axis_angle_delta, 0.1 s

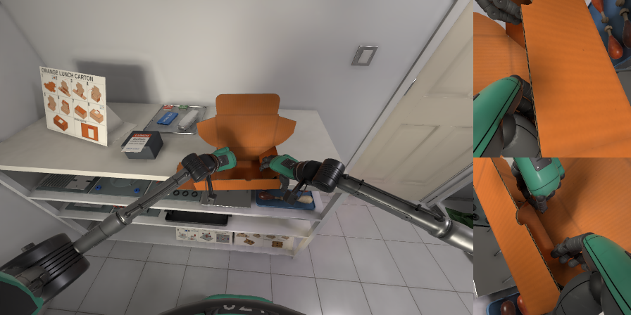R 477 -99 950, 26 8 -96, 71 66 25, 88, tips 15 -4 124, 21 98 125, 4 99 125, -13 100 121, -28 98 106. L 552 86 934, 63 26 -73, -42 91 -3, 0, tips 17 -40 106, 19 -54 108, 6 -46 61, -10 -43 56, -22 -42 51. Base. Head 3 43. Camera 91 5 1427, 71 4 -70, 6 -100 0

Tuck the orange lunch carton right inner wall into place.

right position: 0.7 -0.6 -0.1; rotation: -0.35 -0.26 0.90 8.3; gripper: 7.7; thumb: 0.0 0.6 0.0; index: 0.0 -0.5 0.0; middle: 0.0 -0.4 0.0; ring: 0.1 -0.1 0.0; little: 0.0 -0.4 0.2
left position: 0.1 0.1 -1.1; rotation: 0.45 0.89 -0.11 0.6; thumb: 0.3 -1.8 -1.2; index: 0.4 1.5 -1.1; middle: 0.0 0.2 0.2; ring: 0.0 0.0 0.0; little: 0.0 0.0 0.0
